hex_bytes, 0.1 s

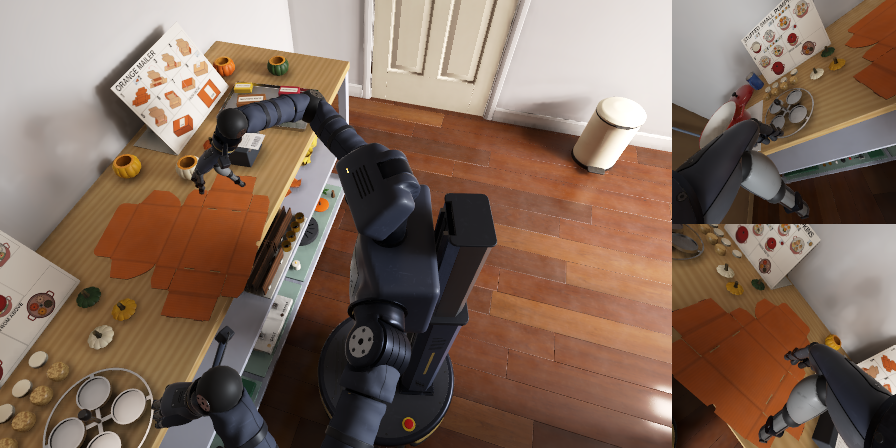R -351 891 785, 14 99 0, -99 14 -4, 96, tips 15 -12 123, 21 106 124, 4 106 125, -13 107 122, -28 104 102. L -317 908 211, 0 100 0, 100 0 -5, 96, tips 15 12 123, 21 -106 124, 4 -106 125, -13 -107 122, -28 -104 102. Base. Camera 1951, -3 81 59, 100 3 0

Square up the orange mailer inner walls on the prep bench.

8058038008008008000008008008008008008008008008008008008008008008008008008008008008000008008008008008008008008008008008008008008008007D4801771
